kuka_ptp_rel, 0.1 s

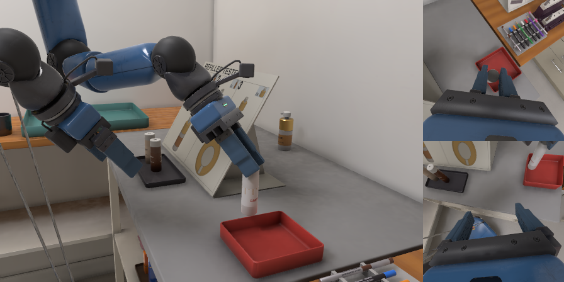R joints -14 -22 124 26 -71 139, 374 -46 144, 38 52 -77, 81 -58 0, 92. L joints -27 11 90 -13 -63 -160, 599 1 139, 64 -10 -76, -15 -99 0, 27. Torso joints 831. Base. Camera 643 -581 351, -18 94 -29, 98 20 2

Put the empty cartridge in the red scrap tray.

R: PTP_REL {A1 -0.11, A2 -0.07, A3 0.08, A4 -0.07, A5 0.06, A6 0.09}
L: PTP_REL {A1 -0.21, A2 2.33, A3 -4.82, A4 0.03, A5 2.58, A6 0.29}
L: GRIP(0.0)
